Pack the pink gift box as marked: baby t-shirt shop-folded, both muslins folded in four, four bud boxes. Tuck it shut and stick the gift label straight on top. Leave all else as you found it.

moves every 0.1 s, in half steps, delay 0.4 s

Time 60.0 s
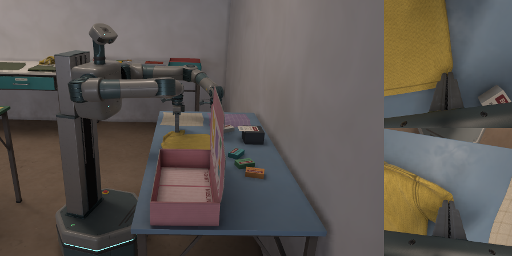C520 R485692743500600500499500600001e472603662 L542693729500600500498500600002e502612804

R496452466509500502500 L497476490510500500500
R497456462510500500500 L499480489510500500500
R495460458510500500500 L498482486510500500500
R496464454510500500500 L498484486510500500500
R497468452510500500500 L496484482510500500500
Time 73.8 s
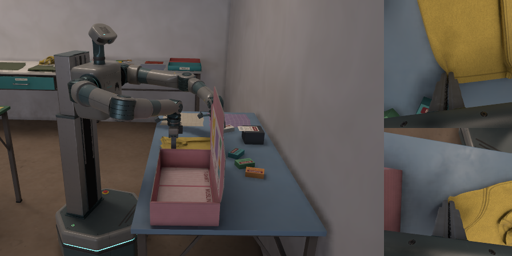C520 R485693653500600500498500600002e435608587 L544693675510599501498500600004e498615750

L499506502
hold
hold
R499504502 L497504500
hold
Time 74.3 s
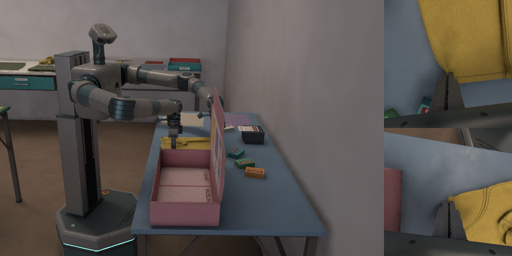C520 R485693653500600500498500600002e434608587 L544693675511599500498500600004e498615750

L497506500
hold
hold
hold
hold
L499504502
hold
L499506502
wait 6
R497506500
hold
R497504500
hold
hold
hold
hold
L499504502
hold
hold
L499506502
hold
hold
hold
R499506502
hold
R499504502
hold
hold
hold
hold
L497504500
hold
L499506502
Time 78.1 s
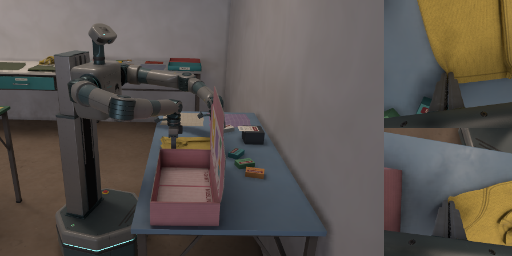C520 R485693653500600500498500600002e434608587 L544693675511599500498500600004e498615750

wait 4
R499500502 L497504500
R498494503 L497500500
R496484505497500500500 L497496500497500500500
R497470508 L498488503
R496458512494502501500 L496482505494500501500
R497450518493502499500 L497476508493500499500
R496448522493502499500 L497474508493500499500
R496450525492500501500 L495476509493500499500
R495452529492500501500 L495478509492500501500
R494456534489500501500 L497480510489502501500
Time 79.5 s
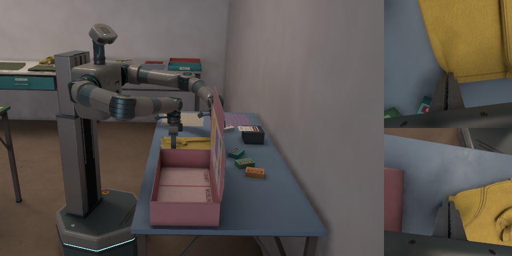C520 R485689654500600499498501600002e435606587 L544691675510599499498501600003e499614751

R495460539487500500500 L497480513487502500500
R495464542487500500500 L498482516487502500500
R496468545487500500500 L497484518487502500500
R494470546490500500500e538472549 L495486519489500501500
R493474548490500500500e538472552 L495488519490500500500
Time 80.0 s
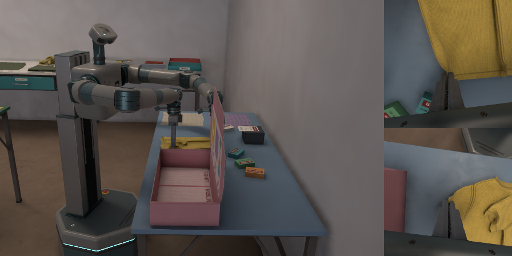C520 R484679658500600493499507600002e440599592 L544687676510599493499507600003e500612758

R493478548490500500500 L495490519490500500500
R494482546490500500500 L497492518490502500500
R495488542 L497494518492502501500
R496492535494500501500 L499494514
R496494525 L498496509496500499500
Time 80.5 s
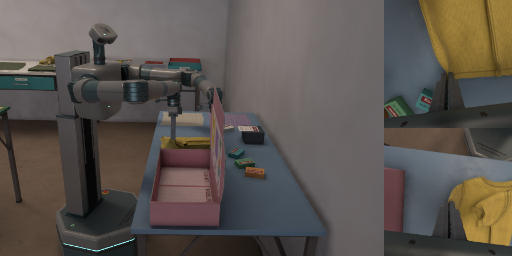C520 R483673667500599484499516599002e447593602 L543684679510598485499515599003e502612768

hold
L498498503
hold
hold
hold
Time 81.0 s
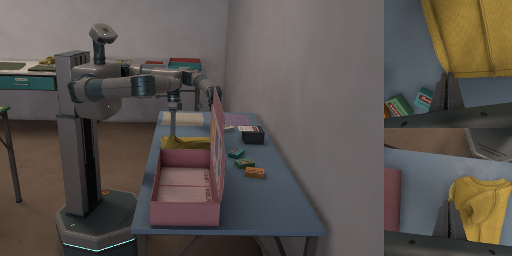C520 R483671675500598479498521598002e453589611 L543683682510597480500520598003e503612774

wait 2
R498498506498500499500 L498496503
R497500510496500499500 L498496503497500500500
R497500520493500499500 L498496509493502499500
R497502530491500498500 L497498513490502500500
R497506540488500499500 L497500518487502500500
R496508548487500500500 L498500519484502501500
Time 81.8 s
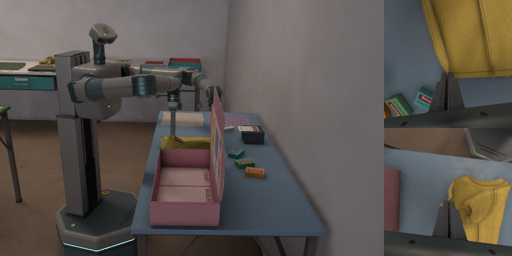C520 R482670676500598479498521598002e454589612 L543683683511597479500521598003e503612775

R495512549486500499500 L497500520483502502500
R495514549484500501500 L498500522483502502500
R493518548486500499500 L497502520483502502500
R493520548484500501500 L498502519482502501500
R494522546483500499500e531510584 L495504519482502501500
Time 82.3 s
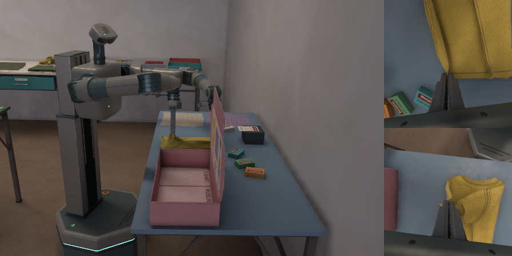C520 R482672683500596472498528596002e459589621 L543683685510595472501528596003e504614782

R496524545483500499500e528510588 L495504519480502502500
R495528542481500498500 L497506518480502502500
R495532539481500498500 L497510518479502504500
R496534535483500499500 L497514518480502502500
R497536533483500499500 L498514516480500502500
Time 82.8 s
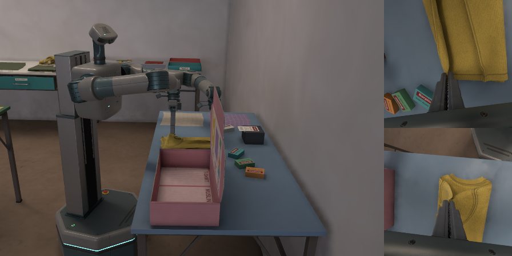C520 R481676693500592461499539592002e466590637 L543684689509591460502540592003e503619794

R496534528486500499500 L497516513482500501500
R494532524486498499500 L497516510483500502500
R497524518 L497512508
R497518510493500499500 L496508505492500501500
hold
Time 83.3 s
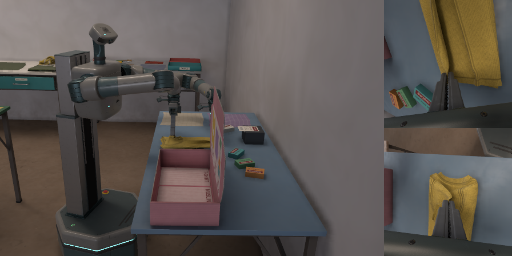C520 R481683701500586449499551586002e470594655 L543687693506585447502553585003e501625804

hold
hold
hold
hold
hold
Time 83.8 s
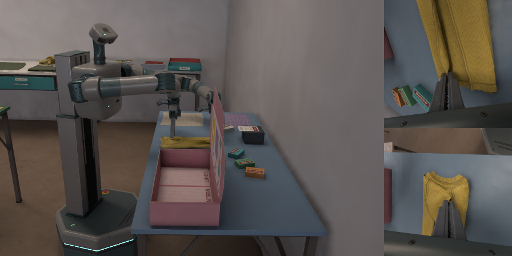C520 R481688704500583444499556583002e472598664 L542689695506581441502559581003e499630810

R497498498 L498498496
R498498496
hold
hold
hold
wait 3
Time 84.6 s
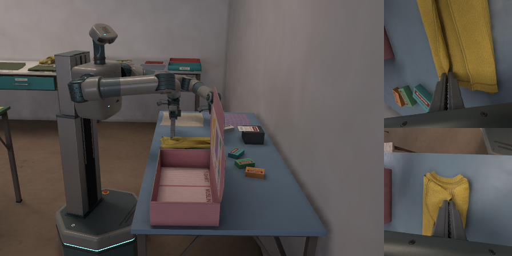C520 R481688704500583444499556583002e472598664 L542689694506581441502559581003e499630809

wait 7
R498496503500500500510 L497496500500500500510
R497494508500500500519 L496492502500500500518
R497492520503500500500 L497486508
R497488530506500499504 L497480513503500500504
R496482535510500500500 L498470522507500501500
R497472533513500500500 L496462528510500500500
R497462523517500501500 L496456528514500501500
R498452516518500499503 L496454525516500499500
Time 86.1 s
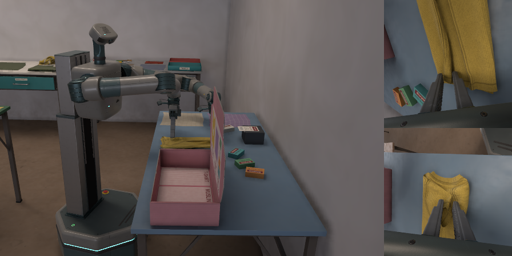C520 R480687705500583444499556583021e472598665 L542688695505581441501559581021e499630810

R498450509518500499500 L497456518516500499500
R498452503516500499500 L496462512513500500503
R498464503 L497472508510500500500
R497474500507500501500 L499480504
R497484500
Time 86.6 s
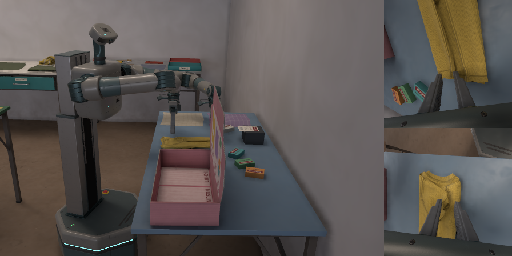C520 R480681711500588452499548588028e471595663 L542681700505585447501553585025e500624811

hold
hold
R498498499
hold
hold
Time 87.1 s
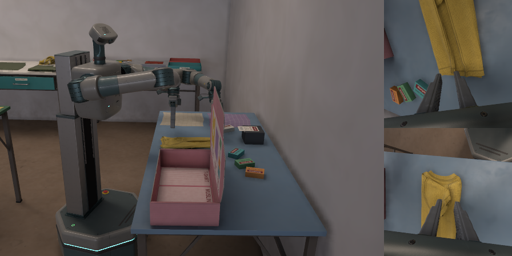C520 R480674712500591459499541591028e470591658 L542676702505588453501547588028e501619810

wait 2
R499494492501504498500 L497494500503496502500
R501490486504508498500 L498490506505494504500
R508480471507516498500 L499484514508486509500
R512474459512524497500 L500478520510480513500
R519468446515532497500 L499472527512472517500
R524464440521538496500 L500470530514468521500
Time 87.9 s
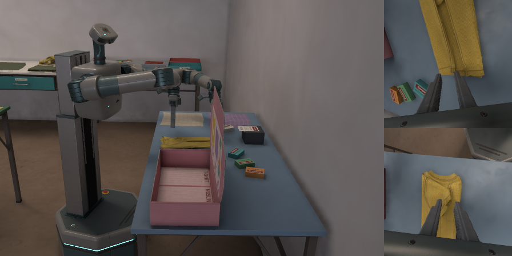C520 R480674712500591459499541591028e470590658 L542676702505588453501547588028e501618810

R529466439521542496500 L500472533516466522500
R533468442522544494500 L498474532517466523500
R534472446521544496500e469498416 L497478530517466523500
R536476450521544496503 L497478530518466522500
R540478455521544496500 L496482528518466522500e505472471
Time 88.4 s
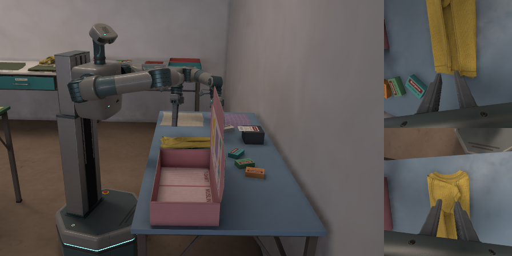C520 R484669704496594468516533593028e467588644 L543672706503592460483540590028e501614809

R543482460521544493500 L496484525517464523500
R545486464521542493500 L495488519517464523500
R546490470521542493500 L495490516517464523503
R550492475522542494500 L493492512517466523500
R553496480521544496500 L493494509516466522500
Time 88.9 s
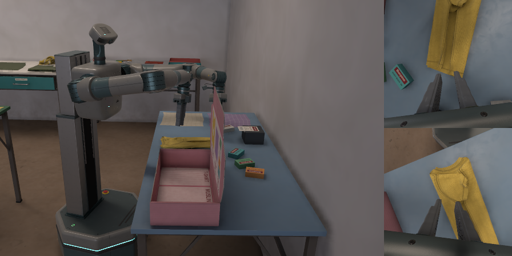C520 R491664693491598485545518587031e461588627 L543668713496596471456524586028e502608806

R559498485518544496500 L494496505509462517500
R563502491516546499500 L494500501501460511500
R566506496513546503500 L495502496497458508500
R571512500513546503500 L495506496494458505500
R576518503513546503500 L496510495492456504500
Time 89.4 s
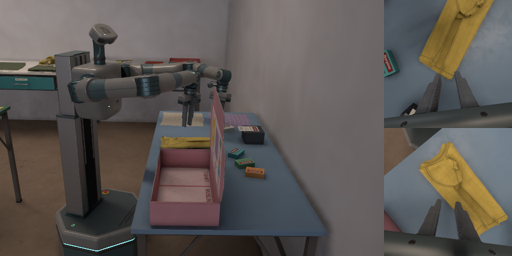C520 R502662687492600503571504571031e457591616 L542666716486597480433505574031e503605799

R579524503512546501500e521528529 L498514493493456502500
R578530507512546501500e523530533 L499518492492456504500
R577534509510546503500e522534537 L499520492492456504500
R573540511513548503500e525540537 L499526492490456503500
R569546513513546503500 L497530490492458501500
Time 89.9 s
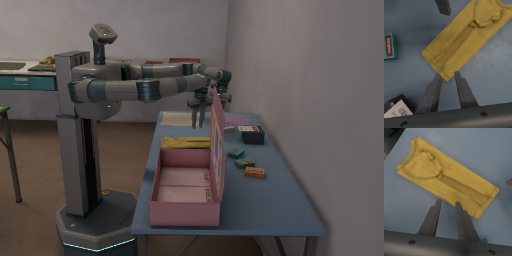C520 R516664686494599515590499544031e458596617 L542667716486596475414501551031e502606803

R561552512512544501500 L497538490493462502500
R551560512509536502500 L497546490493466502500
R538570509506526499500 L498560493496476502500
R528574506503514500500 L496570495
R516564505 L496564495
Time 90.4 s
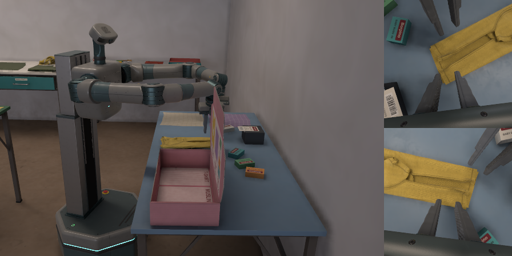C520 R532671688497597525599500512031e462603624 L542672714493594466402501521031e501609810

R509546502 L495546496
R502526501 L497526498
hold
hold
R497498500
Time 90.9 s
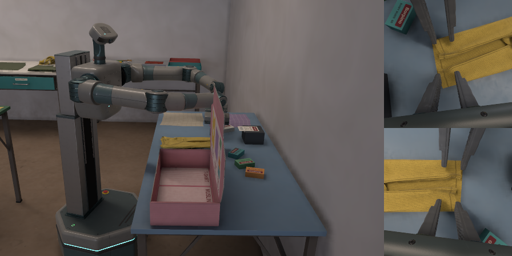C520 R541685690501596530600501494031e465612629 L542684713498593463400500505031e500615811

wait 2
R497502500 L498502499
R497510500 L498510499
R497514500 L497516500
R497514498 L497516500
R497512498 L497512500
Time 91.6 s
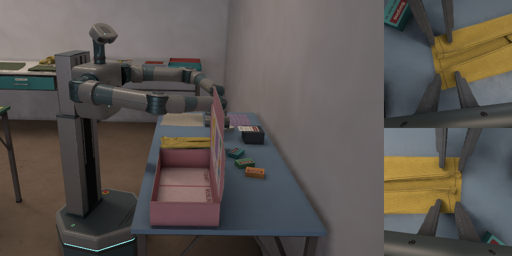C520 R542689690501596529600501494031e465614630 L542688713498593463400500505031e500617811

R497510498 L498510499
R497508500 L498508499
R498510499 L498510499
R498508499
hold
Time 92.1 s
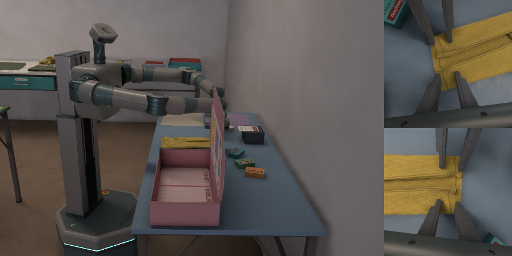C520 R541691690501596529600501494031e465616630 L541691713498593463400500505031e500619811

L498508499
hold
R497506498500500500493 L496506499500500500492
R496506499
R496506499500500500490 L496506499500500500494
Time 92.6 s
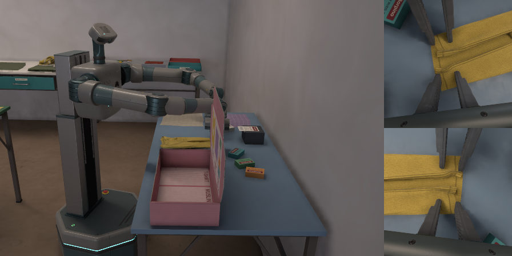C520 R541692690501596529600501494031e466616631 L542691713498593463400500505031e500619811

R496506499 L494506501
R496506499500500500493 L493508499502500501493
R494506498
R494504498500500500495 L493506499502500501496
L493506499
R494506498500500500495 L493506499499500502495
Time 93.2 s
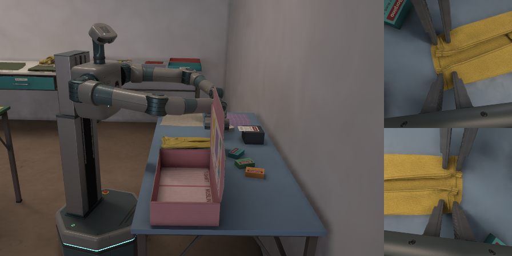C520 R541692690501596530600501495020e466616630 L541691712499593462400501505020e500619811

R493506499 L490506500499500502495
R493506499
hold
L493508499
L496508499502502501490
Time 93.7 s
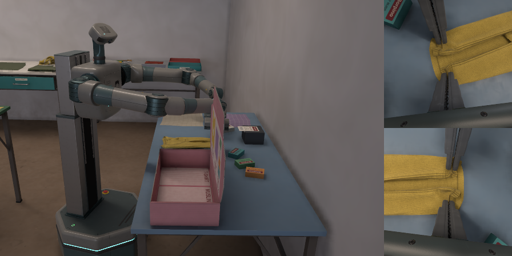C520 R541692690501595530600501494002e465616630 L541691712499593463400500505003e500619811

R496506499500500500500
hold
hold
hold
hold
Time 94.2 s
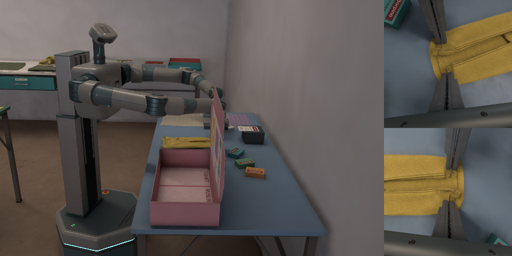C520 R540692690501595530600501495002e465616629 L540691712498592462400500505003e500619812

hold
R496502499 L494504501
R496496499 L493498499
R496484499 L493488499
R494470498498500499500 L491474498502498501500
R491456498 L488460499
R488448499 L486450499
R484446498 L481446498501500498500
R478448498 L476450499
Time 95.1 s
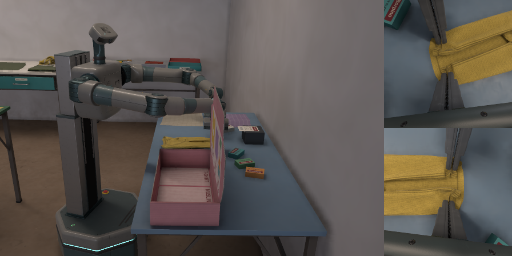C520 R540691690501595530600501495002e465616629 L540691713498593462400500506003e500619812

R474452498 L471452498
R471454498 L467454497
R470458497 L467458497
R471466498 L468464498
R477474497 L474474498
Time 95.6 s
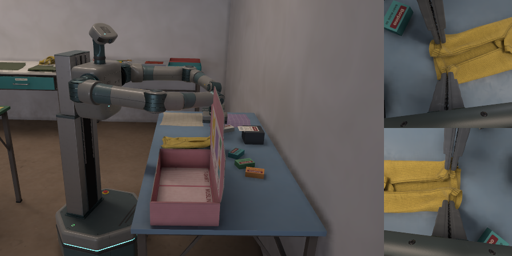C520 R538682690502596529600500494002e464610626 L537682712498593463400500505003e500614813

R484482498 L481484498
R488490499 L487490497
hold
hold
hold
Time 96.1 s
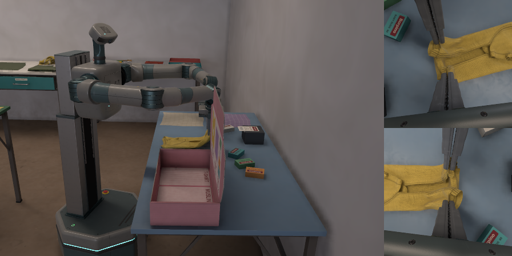C520 R533674689502596529600500495002e461605621 L531674712498593463400500505003e499610815

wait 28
R496496499 L496496499
R493492499 L493492499
R487488500 L488486499
R480482500500500497500 L481480498500500497500
R473476499 L474474498
R467470497501500496500 L467470497499500494500
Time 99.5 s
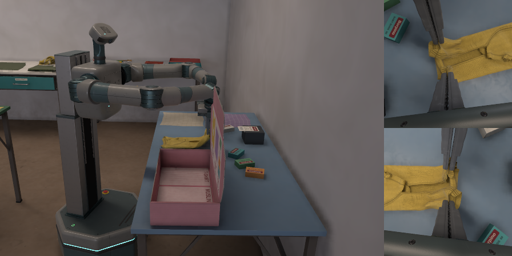C520 R532673689501596529600500495002e461605620 L530673712498593463400500505003e499609816

R460466497501498496500 L460468497
R452468496502498494500 L454468497499500494500
R448470495501498493500 L450470496499502494500
R445476496 L445474496499502494500
R442482496499500494500 L442484496499502494500
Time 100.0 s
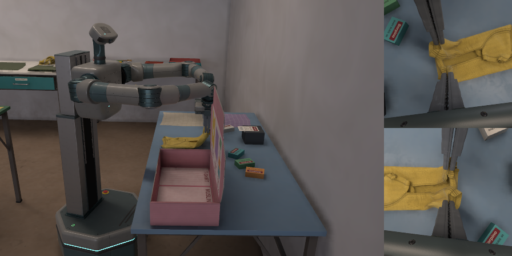C520 R528670689503596529600498494002e459602617 L527670711500593463400502505003e499607817

R442492496501500493500 L442492496501500493500e498486503
R440498496501500493500e469494461 L442498496501500493500e498486503
R441504495501500493500e470494464 L441502495501500493500
R441506495501500493500 L441506495501500493500
R442510496501500493500 L442510496501500493500
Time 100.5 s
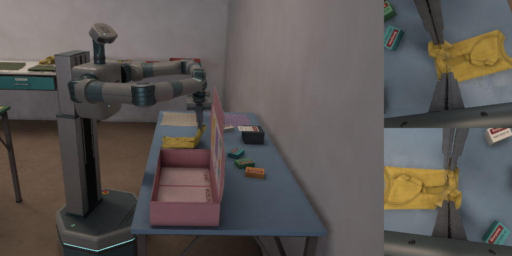C520 R518664688507595529600494495002e453598608 L517664711503593462400506506003e498604819

R441512497501500493500 L442512496501500493500
R442514496501500493500 L442514496501500493500
R442516496501500493500 L442514496499500492500
R444516497502500491500 L445516496500500490500
R447520497502498491500 L445520496500500490500
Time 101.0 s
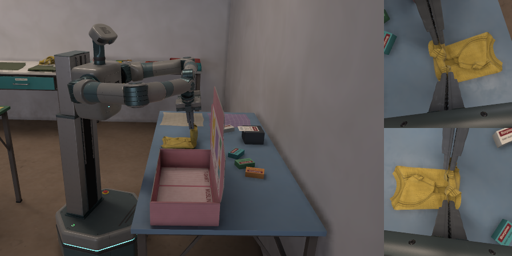C520 R506665687513595529599488495002e446597600 L505665710509592463401511505003e497602820

R447522497500498490500 L448524495500502490500
R450528496500500490500 L450528496500500490500
R452530496500500490500 L452532496500500490500e509512472
R454534497500500490500 L454534497500500490500e509516466
R457536497500500490500e482522481 L457536497500500490500
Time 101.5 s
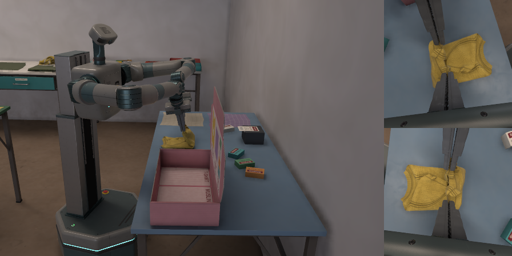C520 R495669687519594530598482495002e440599593 L494669709515592463402518505003e498603817

R461538498500500490500 L461536498500500490500
R466536499499500492500 L464534497500500490500
R470532500501500493500 L470532500501500493500
R476526499 L476526499501500493500
R483518499501500496500 L483518499
